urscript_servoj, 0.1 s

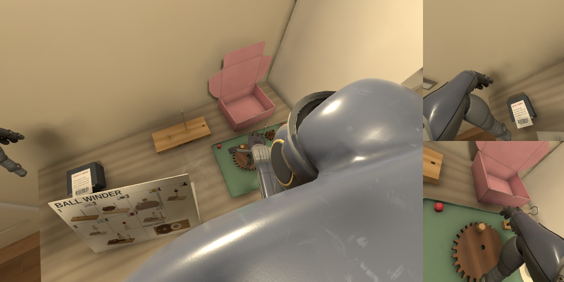R joints 25 -32 8 108 -4 -40 15, 264 -360 73, 0 0 -100, 73 -69 0, 96, tips 15 -36 107, 21 129 107, 4 130 108, -13 131 104, -30 123 86. L joints 53 54 -48 106 40 -98 18, 508 289 390, 0 0 -100, -100 0 0, 96, tips 15 12 123, 21 -106 124, 4 -106 125, -13 -107 122, -28 -104 102. Torso joints 734. Base. Head -33 62. Camera 86 -34 796, 39 -26 -88, -55 -84 0
servoj([0.4416, -0.5608, 0.1454, 1.8909, -0.0772, -0.7047, 0.2586]) # right
rq_move(0) # right
set_thumb([0.015, -0.036, 0.107]) # right
set_index([0.021, 0.129, 0.107]) # right
set_middle([0.004, 0.130, 0.108]) # right
set_ring([-0.013, 0.131, 0.104]) # right
set_little([-0.030, 0.123, 0.086]) # right
servoj([0.9288, 0.9346, -0.8378, 1.8540, 0.7055, -1.7171, 0.3099]) # left
rq_move(0) # left
set_thumb([0.015, 0.012, 0.123]) # left
set_index([0.021, -0.106, 0.124]) # left
set_middle([0.004, -0.106, 0.125]) # left
set_ring([-0.013, -0.107, 0.122]) # left
set_little([-0.028, -0.104, 0.102]) # left
set_torso([0.734])
set_base([0.000, 0.000, 0.0000])
set_head([-0.5770, 1.0807])

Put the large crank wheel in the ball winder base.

servoj([0.4450, -0.5552, 0.1394, 1.8711, -0.0855, -0.6909, 0.2628]) # right
set_little([-0.031, 0.124, 0.085]) # right
servoj([0.9289, 0.9348, -0.8377, 1.8549, 0.7056, -1.7178, 0.3103]) # left
set_base([0.000, 0.000, 0.0001])
